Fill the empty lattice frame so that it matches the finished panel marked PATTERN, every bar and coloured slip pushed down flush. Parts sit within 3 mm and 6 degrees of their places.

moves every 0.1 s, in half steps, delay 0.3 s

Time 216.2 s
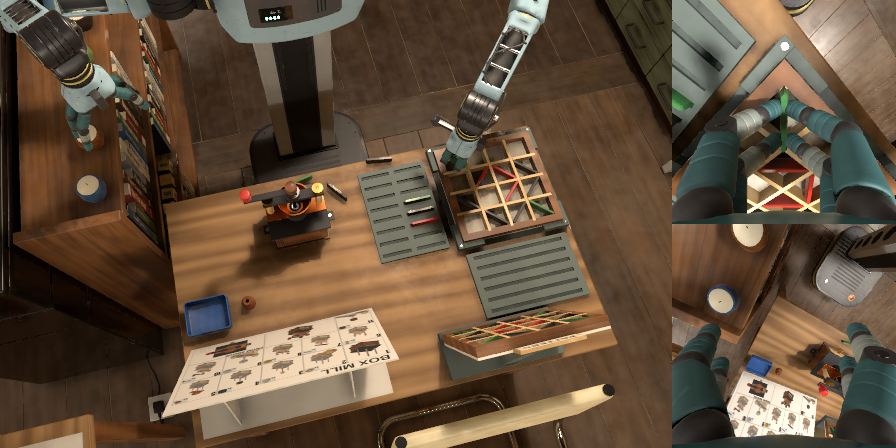C569 R387722385500600500574500568112t519434631i519566631m481566631r481434631e345701440 L567801403499600501553500585000t519508629i519492630m481492630r481508630e596713465

hold
Lt500477486i500537473m500536472r500463472
Lt500490495i500517491m500517491r500482491
Lt500501500i500499500m500499500r500501500
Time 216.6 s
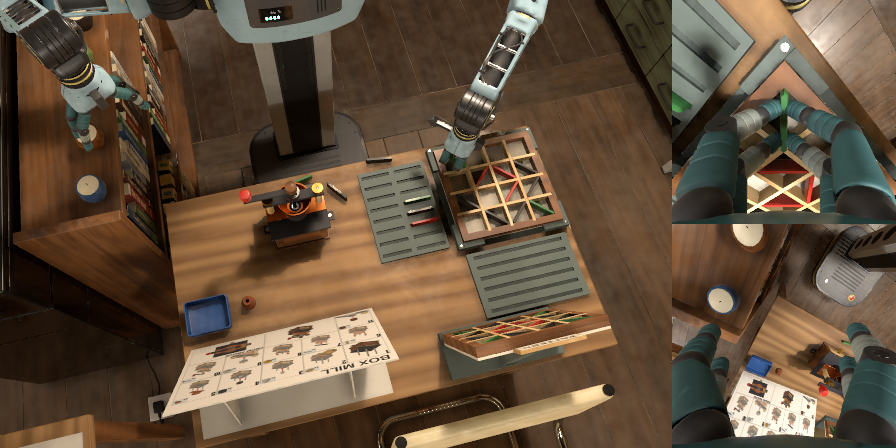C569 R387722385500600500574500568112t519434631i519566631m481566631r481434631e345701440 L567801403500600500553500585000t519508629i519492630m481492630r481508630e596713465

Lt500503500i500497500m500497500r500503500
Lt500504500i500496500m500496500r500505500
Li500496500
Lt500502500m500497500r500503500
Lt500501500m500497500r500503500
Lt500499500i500496500
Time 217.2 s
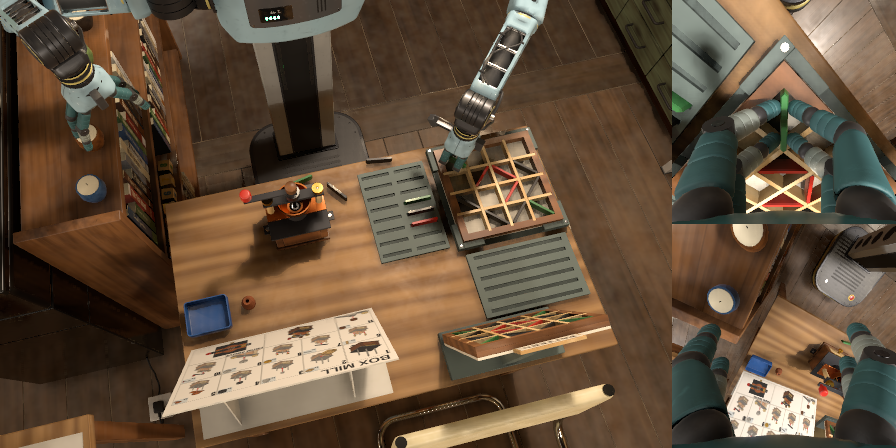C569 R387722385500600500574500568112t519434631i519566631m481566631r481434631e345701440 L567801403500600500553500585006t519511630i519489630m481489630r481511630e596713465

Lt500499500r500503501
Li500497501m500497501
Li500499501r500503501
Li500501501
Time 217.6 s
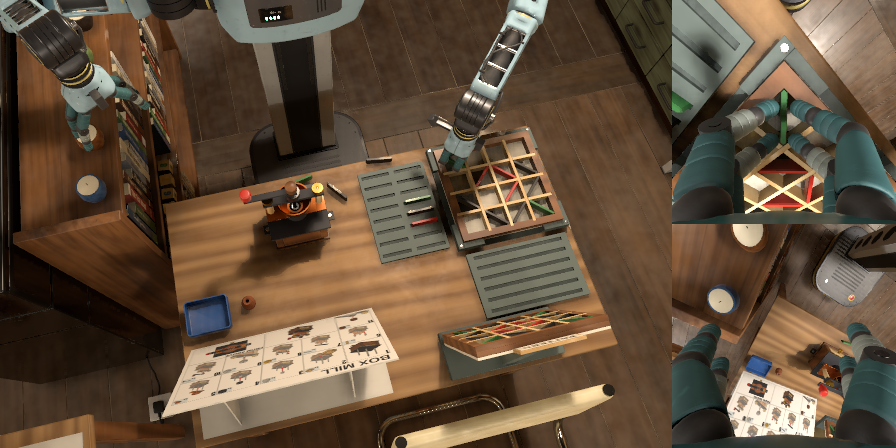C569 R387722386500600500574500568112t519434631i519566631m481566631r481434631e345701440 L567801403500600500553500585010t519513630i519487630m481487630r481513630e596713465

Li500501500
hold
L501496503r500501500
L502486504
L505478508r500499500
L510480518t500502500i500498500m500499500r500501500
